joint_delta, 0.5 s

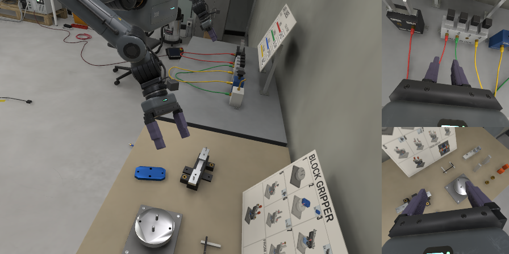R joints 9 113 -39 133 -26 -39 -57, 414 -508 1081, 64 -31 -70, -26 -95 18, 94. L joints 16 128 -110 132 38 -7 -92, 147 567 1010, 59 16 -80, 26 -97 0, 31. Torso joints 506. Base. Camera 633 -1005 1556, -26 74 -62, 90 42 13

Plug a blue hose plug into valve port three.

R501504495501504501499500 L500499497500502501498500 B466490497
